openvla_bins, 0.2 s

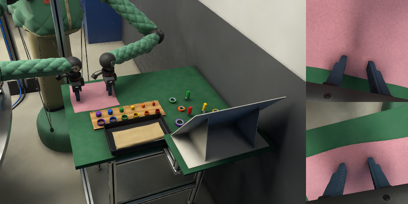R -429 -32 1511, -7 76 64, -35 -62 70, 41. L -259 -64 1568, -7 76 64, -35 -62 70, 39. Base. Camera 1771, 7 -76 -64

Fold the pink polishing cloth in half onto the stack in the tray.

127 128 129 128 127 127 89 128 128 128 128 128 128 90 128 128 128
